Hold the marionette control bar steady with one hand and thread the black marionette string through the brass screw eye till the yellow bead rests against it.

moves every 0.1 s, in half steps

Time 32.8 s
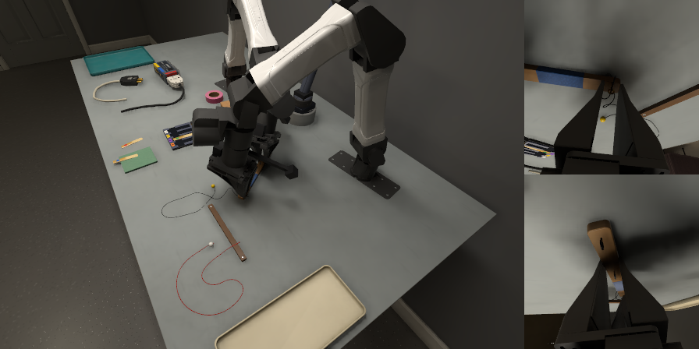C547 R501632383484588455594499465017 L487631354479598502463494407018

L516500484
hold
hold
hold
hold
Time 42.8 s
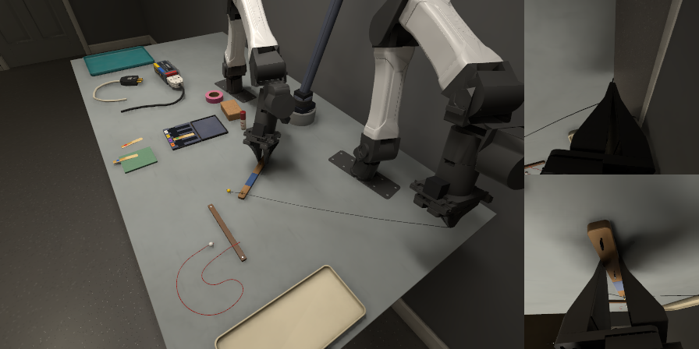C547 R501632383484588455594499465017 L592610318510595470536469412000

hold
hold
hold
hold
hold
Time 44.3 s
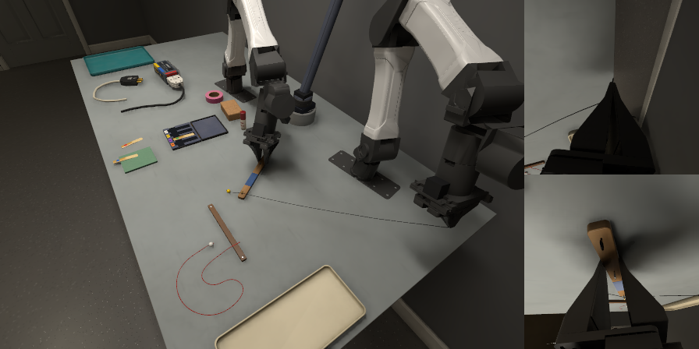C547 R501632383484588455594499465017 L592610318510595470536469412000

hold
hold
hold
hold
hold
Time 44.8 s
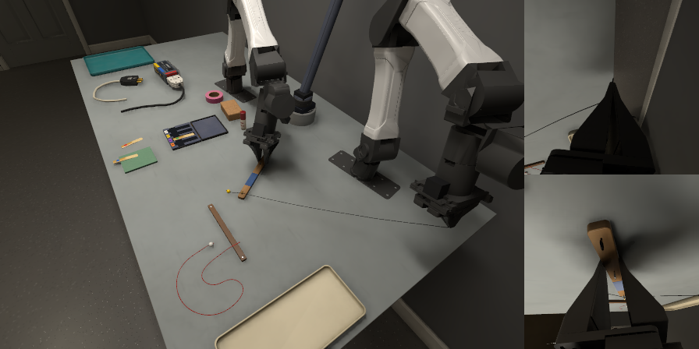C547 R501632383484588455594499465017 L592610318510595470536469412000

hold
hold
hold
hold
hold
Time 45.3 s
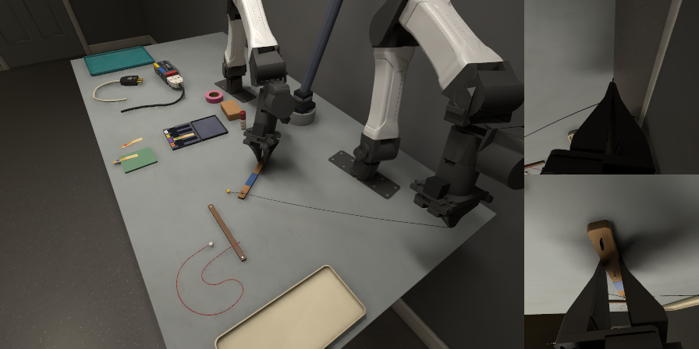C547 R501632383484588455594499465017 L592610318510595470536469412000

hold
hold
hold
hold
hold
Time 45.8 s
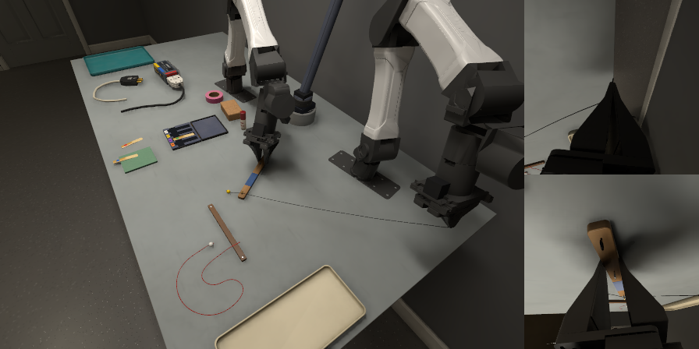C547 R501632383484588455594499465017 L592610318510595470536469412000

hold
hold
hold
hold
hold
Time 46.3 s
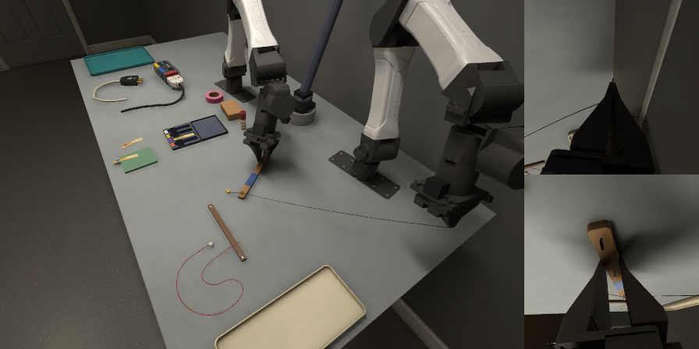C547 R501632383484588455594499465017 L592610318510595470536469412000

hold
hold
hold
L515488481496502499500
L522488474494506501500
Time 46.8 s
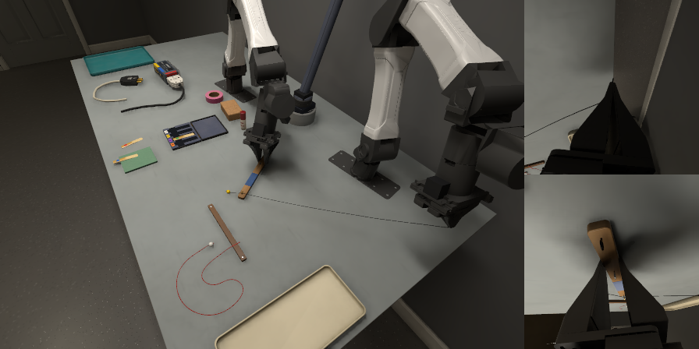C547 R501632383484588455594499465017 L592610318510595470536469412000

L532486471
L539486468
L539486468494504501500
L537486470
L532486474494502501500
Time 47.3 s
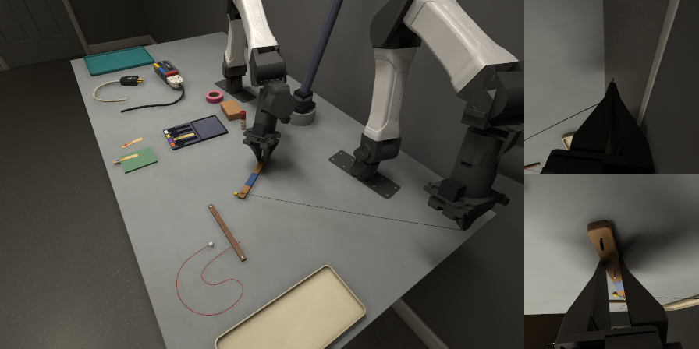C547 R501632383484588455594499465017 L598609316509595470536469412000

L526486476
L519488479
hold
hold
hold
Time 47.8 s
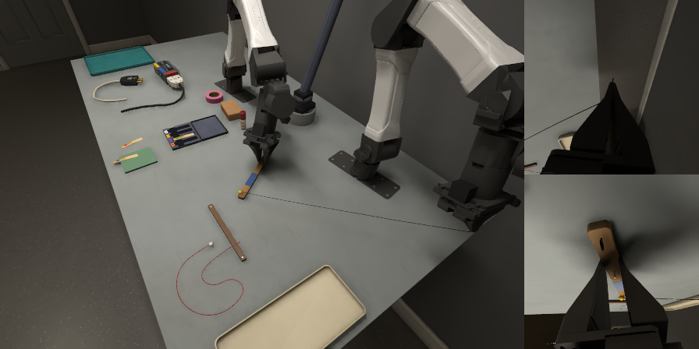C547 R501632383484588455594499465017 L600609315509595470536469412000

hold
hold
hold
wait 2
L504502491494496498500
L501512496493492495500
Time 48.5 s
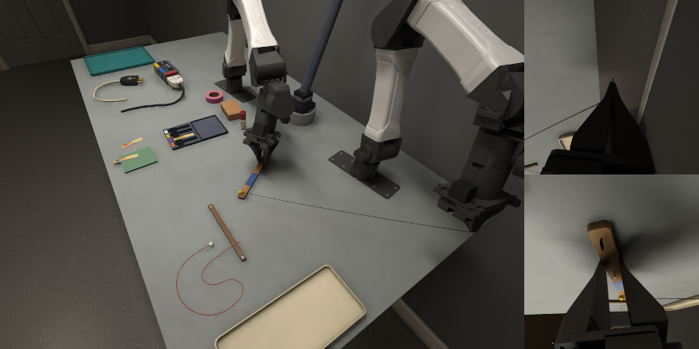C547 R501632383484588455594499465017 L600609315509595470536469412000

L495526497492490494500
L484544501492488494500
L473560511492488497500
L461568515491488496500
L448580523491492496500
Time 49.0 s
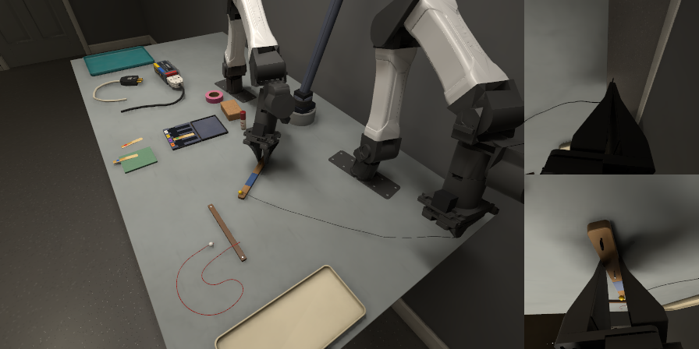C547 R501632383484588455594499465017 L596617317510595469538468413000

L440590532492496497500
L442588535497500498500
L451574532498502499500
L470546519
L486522503
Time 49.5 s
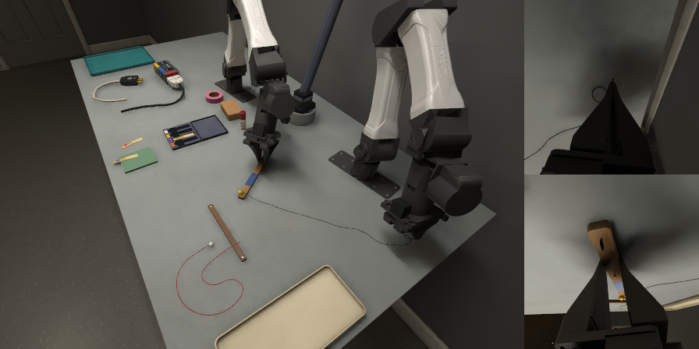C547 R501632383484588455594499465017 L587632324509596472536471411000

hold
hold
hold
hold
hold
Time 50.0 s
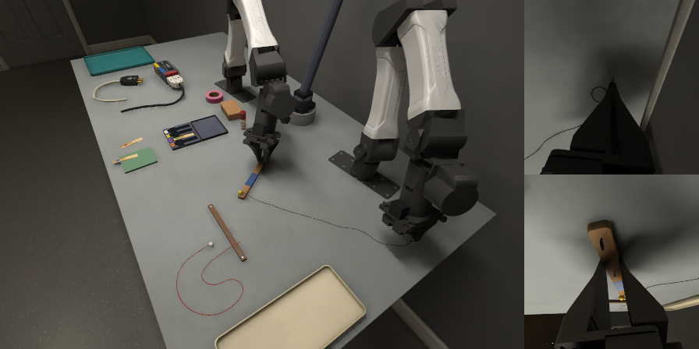C547 R501632383484588455594499465017 L587632323509595470537469412000

hold
R500500500500500500533 L499502502497498498535
R500498500
R500498500
R499498502 L501500503499498497500
R498500511504500501500 L499506519506498499500
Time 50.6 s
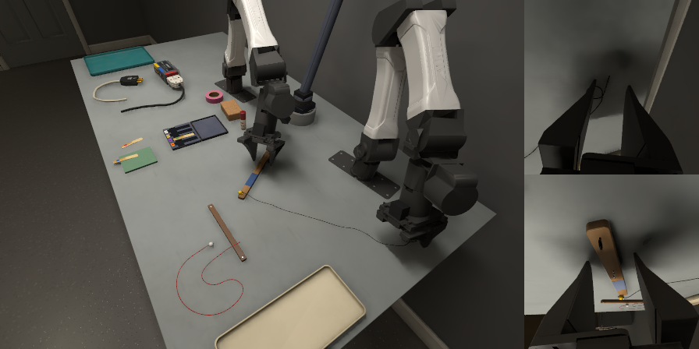C547 R501632383484588455594499465050 L587632322510594468537467413035

R498496518509500501500 L499504526511500498500
R495466521508498498500 L499480526513502499500
R492432529509498494500 L500452524514502497500
R488410553511496491500 L499420519511504498500
R484392576511496488500 L500394507
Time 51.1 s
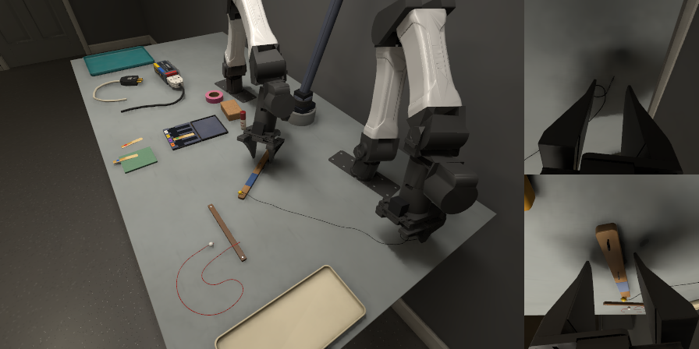C547 R500631386485590459594500466050 L586630325510596473537472411035

R478384592507498486500 L502378497499504497500
R474390608507498486500 L502382497497504498500
R469416627511498488500 L502396501498504496500
R465444636516498491500 L502414504498502496500
R466462624514498493500 L503438507499502497500
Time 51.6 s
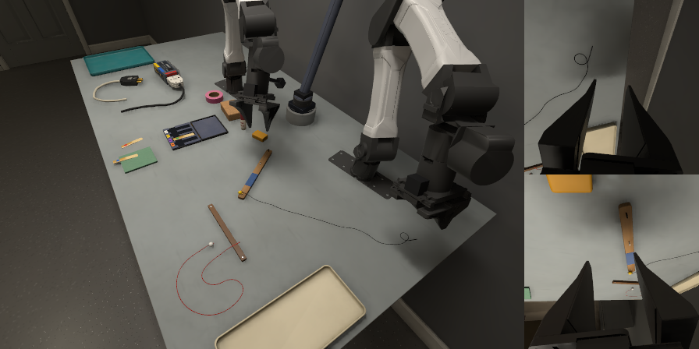C547 R497612399492590457594493466050 L586611322510594469536467413035

R471472603512498493500
R479480573
L503484507
hold
hold
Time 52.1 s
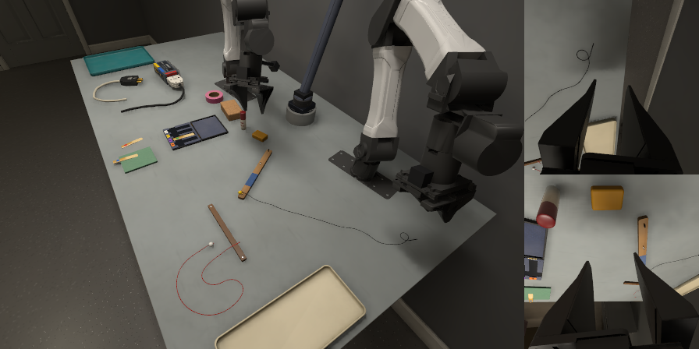C547 R494608410494591460594491466050 L586608323510595470536468412035

hold
R496502517
hold
hold
hold
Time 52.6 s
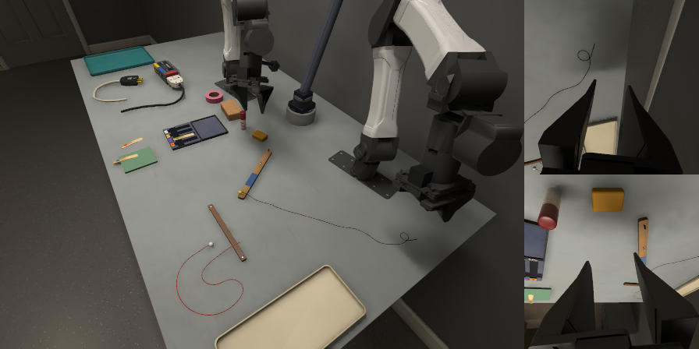C547 R494608410494592461594491466050 L586608323510595470536469412035

hold
hold
hold
hold
hold
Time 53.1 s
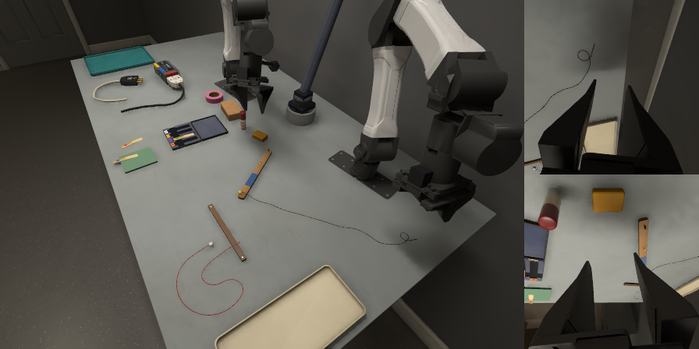C547 R494608410494592461594491466050 L586608323510595470536469412035

hold
hold
hold
hold
hold
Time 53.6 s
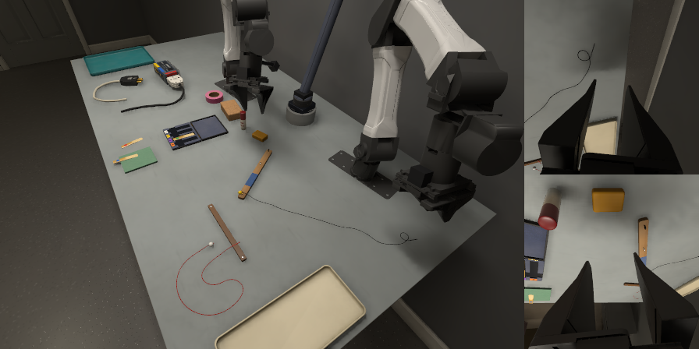C547 R494608410494592461594491466050 L586608323510595470536469412035

hold
hold
hold
hold
hold
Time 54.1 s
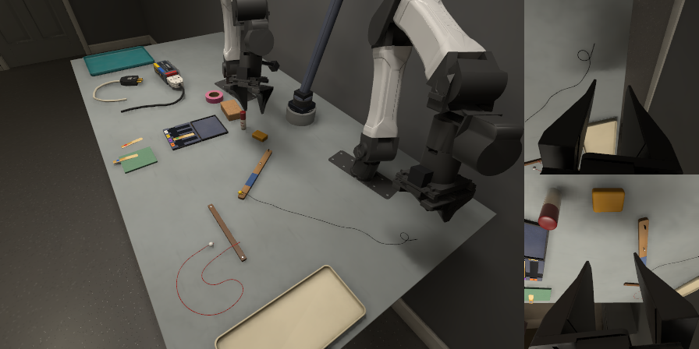C547 R494608410494592461594491466050 L586608323510595470536469412035

hold
hold
hold
hold
hold
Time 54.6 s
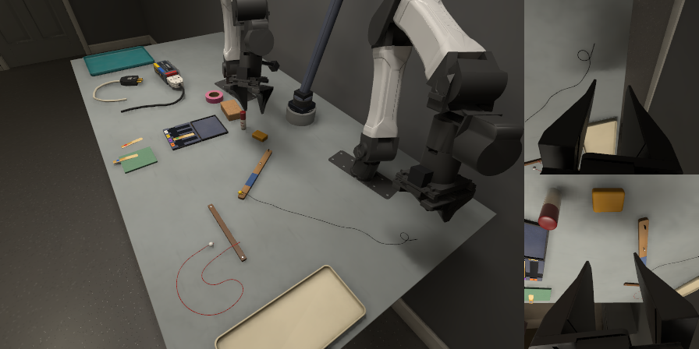C547 R494608410494592461594491466050 L586608323510595470536469412035

done
